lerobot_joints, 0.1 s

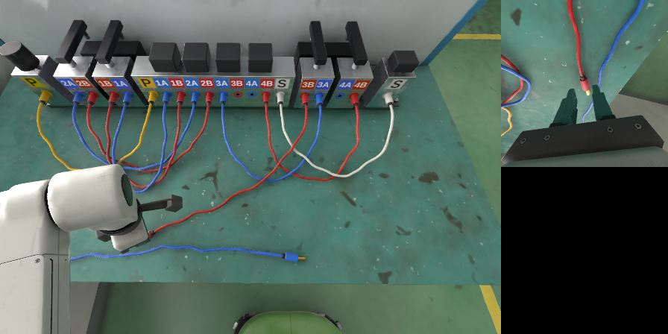R joints -110 65 89 94 -51 -96 -101, 547 443 56, -12 20 -97, -88 -48 0, 30. Torso joints 587. Base. Head 0 67. Camera 500 195 543, 39 0 -92, 0 -100 0
{"j1.pos": -110.2, "j2.pos": 64.8, "j3.pos": 89.0, "j4.pos": 94.0, "j5.pos": -51.5, "j6.pos": -95.5, "j7.pos": -100.8, "grip.pos": 32, "t1.pos": 587.3, "forward.pos": 0.0, "left.pos": 0.0, "turn_left.pos": 0.0, "pan.pos": -0.1, "tilt.pos": 67.1}

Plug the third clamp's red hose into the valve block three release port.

{"j1.pos": -110.6, "j2.pos": 64.5, "j3.pos": 89.2, "j4.pos": 93.6, "j5.pos": -51.1, "j6.pos": -95.1, "j7.pos": -100.7, "grip.pos": 32, "t1.pos": 587.2, "forward.pos": 0.2, "left.pos": 0.0, "turn_left.pos": 0.0, "pan.pos": -0.1, "tilt.pos": 67.1}
